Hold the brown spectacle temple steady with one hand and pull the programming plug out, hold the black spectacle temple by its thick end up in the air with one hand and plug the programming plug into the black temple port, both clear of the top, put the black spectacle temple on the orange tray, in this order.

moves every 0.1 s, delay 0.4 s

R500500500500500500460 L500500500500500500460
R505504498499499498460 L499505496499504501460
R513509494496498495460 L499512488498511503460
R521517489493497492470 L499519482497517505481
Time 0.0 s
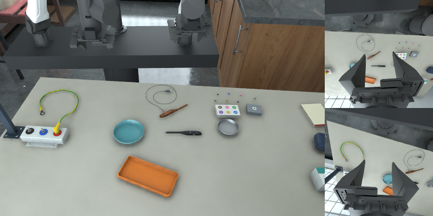C546 R451617436501600499600499502075 L520611435499600500600501501075

R529525486491495489500 L497525479497521507500
R535528484489494486500 L497528478496522507500
R538528483488493484500 L498528478496522507500
R539526483487493484500 L499529478495522506500
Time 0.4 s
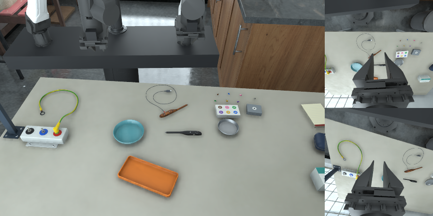C546 R455620433507600494600493504015 L520615431495600496599504488030

R539522483487492483500 L498529480495522506500
R539519485487492483500 L498530481494522506500
R538518487487492483500 L498530481494522506500
R536518489487493484500 L498530480493522505500
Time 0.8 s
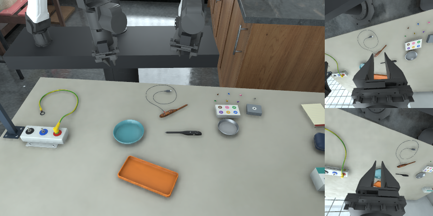C546 R468630427525595480597477512015 L519623423487599492592509463030

R535517491487493484500 L497529480492522505500
R532519494487493485500 L497529480492522504500
R528522497488493486500 L497531480492522504500
R520525500491495490500 L497533481492521504500
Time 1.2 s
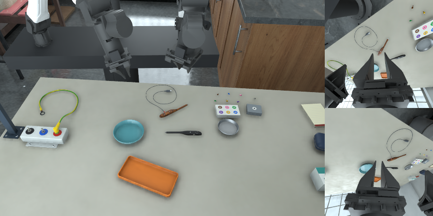C546 R479634421543585469590463523015 L519631417479597489581510442030

R510526502496497494500 L497535484492519504500
R504522503 L497533489494515503500
R501516504500498500500 L498530494
L499522499499504501500
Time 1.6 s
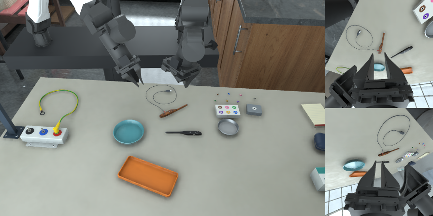C546 R490640418559570460580452535015 L517642408471594484560505420030

L500514501
hold
hold
hold
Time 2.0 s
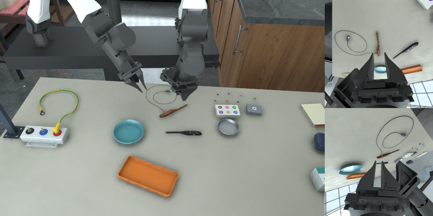C546 R490642418561568459579451536015 L517650406468593482551501414030

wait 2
L498514504500500500500
L497523504498499499500
L498528505498498498500
L497528505498499498500
L497525504498500499500
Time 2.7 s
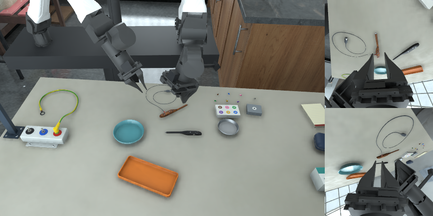C546 R490642418561568459579451536015 L517650405468593482551501414030

L498522504
L499515504
hold
L499506504
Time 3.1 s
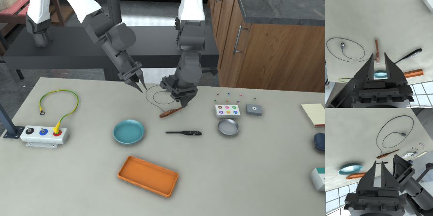C546 R490642418561568459579451536015 L516658406470593478553497415030

hold
hold
hold
hold
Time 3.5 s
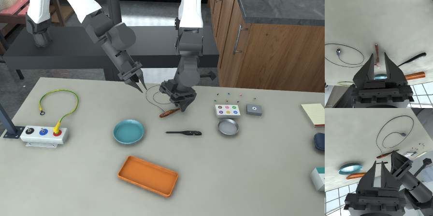C546 R490642418561568459579451536015 L516662406470592476552496415030

L499505504502500500470
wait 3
R503510501 L500506504505500501500
R510513495500500500500 L500508504511501504500
R521515487500501500500 L500509505517502508500
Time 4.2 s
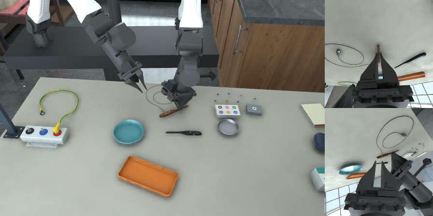C546 R490642418561568459579451536015 L516662406469592476552496415005

R532515479499502499500 L500509505520502511500
R536513476499503498500 L500509505520501512500
R533514477499503498500 L499508505520501512500
R526515481500503499500 L499507505516500511500
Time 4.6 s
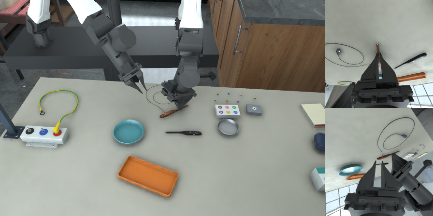C546 R491646418560569460580452535015 L516662406468593481552501415005

R520517487500503500500 L499507505511500507500
R513517492 L499507505506500504500
hold
hold
